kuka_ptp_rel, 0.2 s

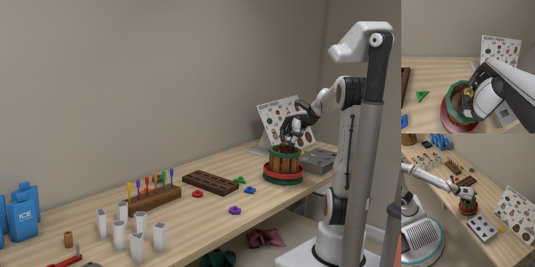R joints 47 1 109 30 49 -49, 547 -299 167, 21 29 -93, 87 -49 4, 15, tips 24 39 155, 25 89 157, 9 63 93, -14 60 84, -31 58 76. Torso joints 320. Base. Camera -536 1112 734, 73 -62 -29, -64 -77 2

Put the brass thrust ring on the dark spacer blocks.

PTP_REL {A1 0.00, A2 -0.01, A3 -0.06, A4 -0.06, A5 0.03, A6 0.07}
GRIP(21.5)
SET_thumb({thumb_x -0.1, thumb_y -3.7, thumb_z 0.0})
SET_index({index_x -1.0, index_y 5.9, index_z 0.0})
SET_middle({middle_x 0.0, middle_y -1.2, middle_z 3.4})
SET_ring({ring_x 0.2, ring_y -1.0, ring_z 2.1})
SET_little({little_x -0.7, little_y -1.0, little_z 1.9})
